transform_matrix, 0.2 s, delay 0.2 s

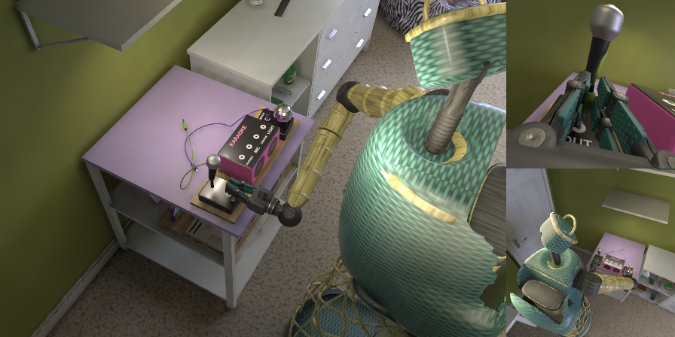R 609 -59 113, 99 7 9, 8 -100 -1, 13. Base. Camera 51 759 1496, 31 -53 -79, -85 -52 2
matrix: -0.091 0.076 0.993 0.609 -0.016 -0.997 0.074 -0.059 0.996 -0.009 0.092 0.113; gripper: 0.013
base: 0.000 0.000 0.000

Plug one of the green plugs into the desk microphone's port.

matrix: -0.088 0.079 0.993 0.609 -0.014 -0.997 0.079 -0.060 0.996 -0.007 0.089 0.105; gripper: 0.007
